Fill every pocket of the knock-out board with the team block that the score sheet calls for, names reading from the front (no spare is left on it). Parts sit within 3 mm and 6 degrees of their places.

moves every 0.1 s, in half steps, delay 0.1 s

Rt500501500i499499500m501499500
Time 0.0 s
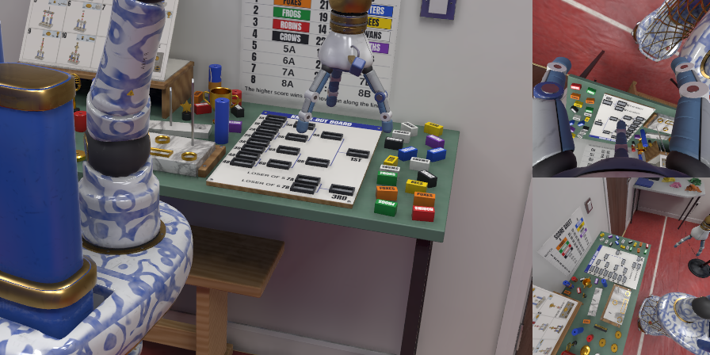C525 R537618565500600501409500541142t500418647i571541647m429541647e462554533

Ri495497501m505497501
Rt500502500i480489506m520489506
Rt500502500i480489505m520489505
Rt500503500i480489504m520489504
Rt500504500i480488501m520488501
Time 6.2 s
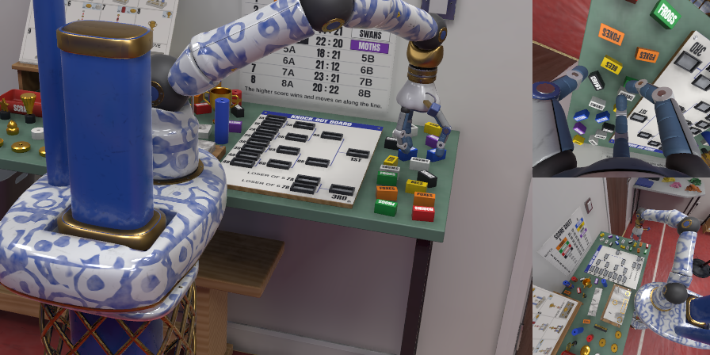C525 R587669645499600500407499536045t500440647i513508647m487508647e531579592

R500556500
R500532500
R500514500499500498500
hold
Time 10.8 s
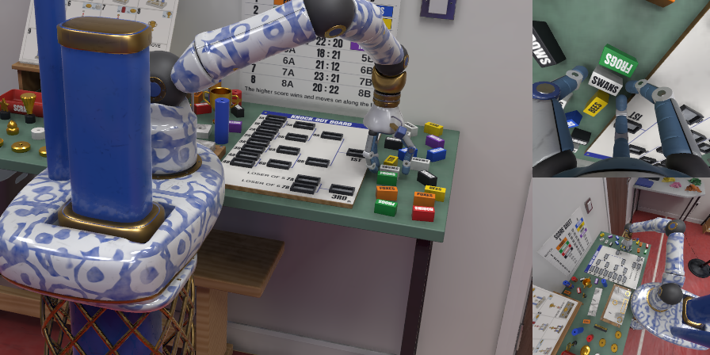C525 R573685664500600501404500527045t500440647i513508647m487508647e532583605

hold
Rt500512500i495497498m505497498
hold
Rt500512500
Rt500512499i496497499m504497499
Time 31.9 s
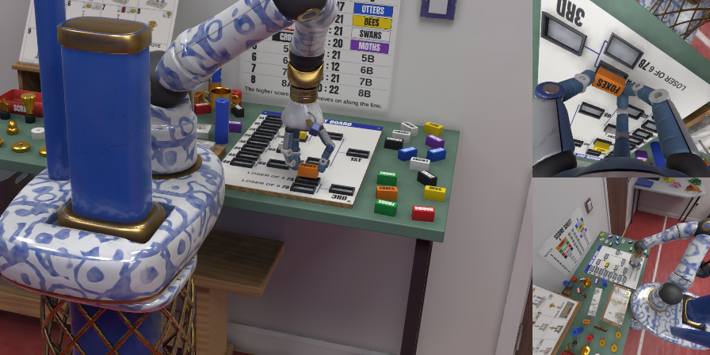C525 R526678647500600501404500529031t500452647i508507646m492507646e518570579

R500508500
R500510500
R500510500
R500510500502500499500
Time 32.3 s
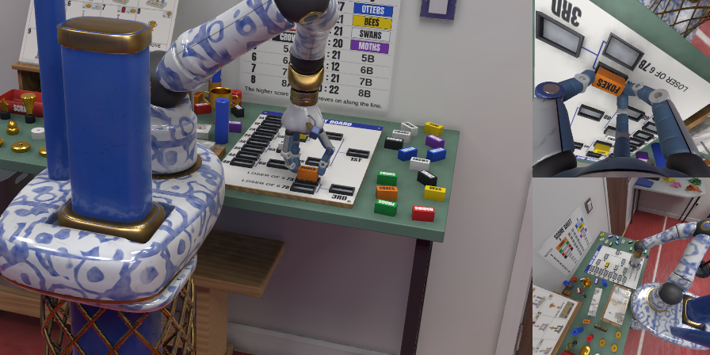C525 R527679647499600501404499530031t500452647i508507646m492507646e519571580

R500510500
R500508500
hold
hold
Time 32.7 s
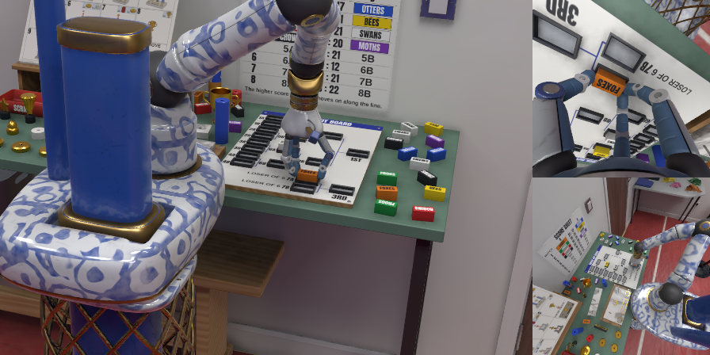C525 R527681648499600502405499530031t500452647i508507646m492507646e520572580

Rt500490500i503502500m497502500
hold
Rt500490500
Rt500491499i503502500m497502500
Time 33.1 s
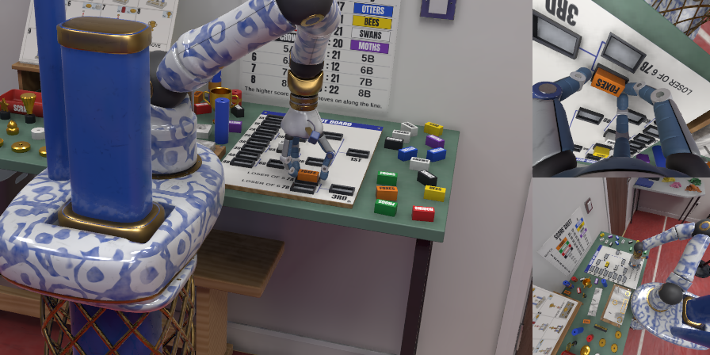C525 R527681648500600502405499530040t500443647i510508646m490509646e520572580

Rt500496499i502500500m498500500
Rt500499500i502499501
Rt500502501m499498501
hold
Rt500501500
hold
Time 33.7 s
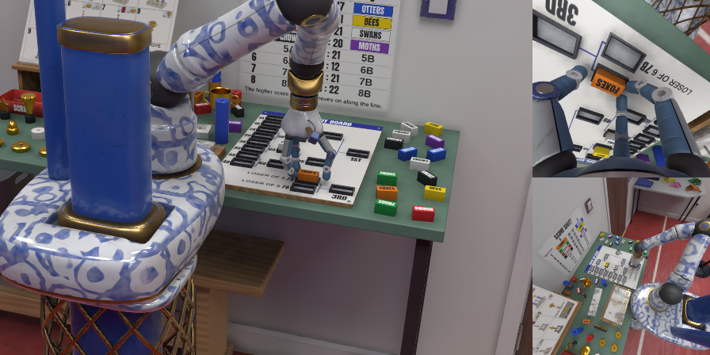C525 R527681648500600502404499530044t500440647i513508647m487508647e520572580

hold
R498490501
R499478503
R513462505500506500500
R535450507500512500500
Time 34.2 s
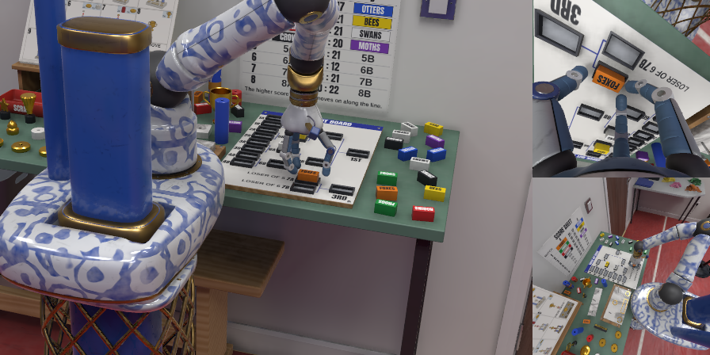C525 R527678648500600502405499530044t500440647i513508647m487508647e519570579

R568458513498522501500
R597474520498532501500
R618490524500538500500
R627496525499542498500
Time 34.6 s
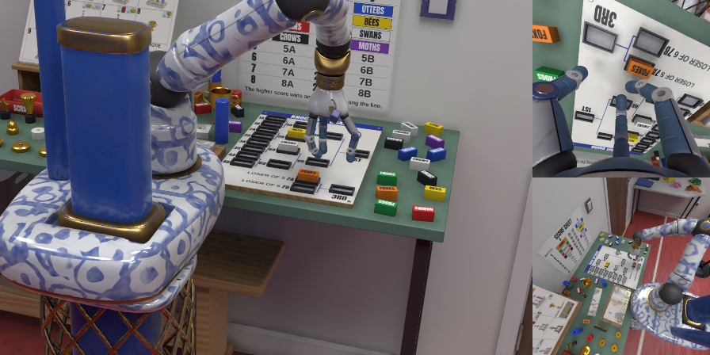C525 R547670652499600502414498551044t500440647i513508647m487508647e521572582

R630500526499544498500
R632502525499544498500
R633506523499542498500
R630512521498542496500
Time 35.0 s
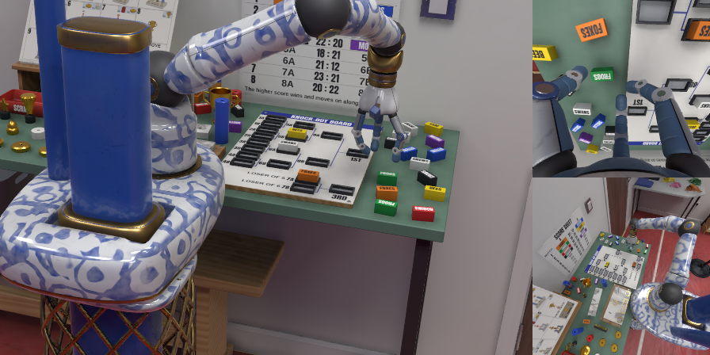C525 R575671657498600501434498576044t500440647i513508647m487508647e531583593

R617526521498538496500
R596538516500530496500
R563534511500520496500
R535522505498510496500
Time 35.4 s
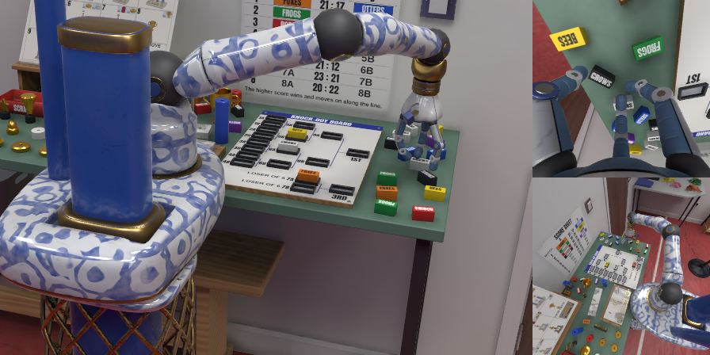C525 R594677661498600501452498588044t500440647i513508647m487508647e537594604

R514510503498504496500
R504504500
hold
hold
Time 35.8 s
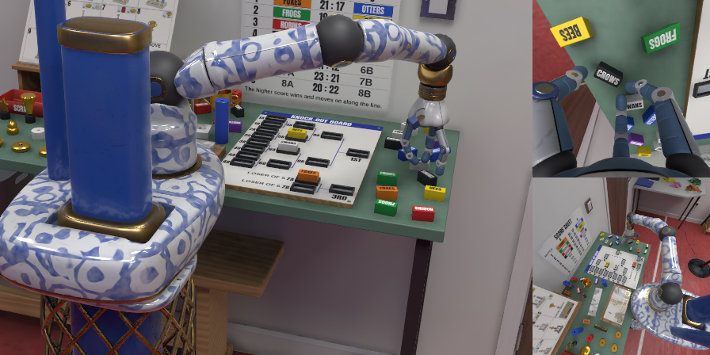C525 R597679661499600500455499589044t500440647i513508647m487508647e538598608

R498510501
R498520501
R500524500
R500524500
